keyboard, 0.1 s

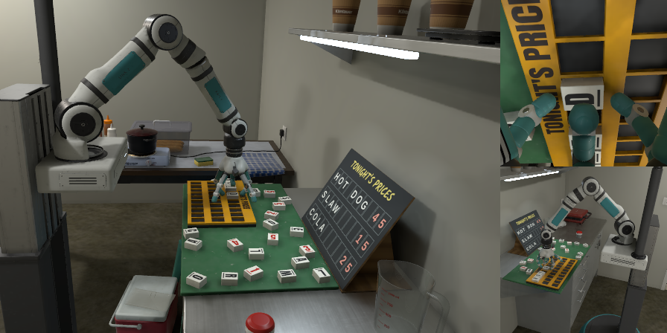R -35 604 1459, 0 100 0, -66 0 75, 102, tips 0 -119 127, 111 -36 129, 22 30 147, 13 -17 93, -35 -11 147. Base. Camera 653, 2 32 95, 100 -5 0

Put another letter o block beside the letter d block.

> r10 w1
